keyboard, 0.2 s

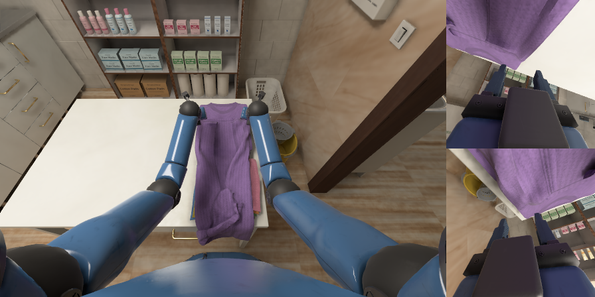R 128 669 654, 0 79 61, -98 -14 17, 58. L -123 669 653, 0 79 61, -98 14 -17, 60. Base. Head 0 55. Camera 1582, 0 82 57, 100 0 0

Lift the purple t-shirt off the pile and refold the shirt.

R> a3 f6 w10 l1 z3 L> d4 f7 w9
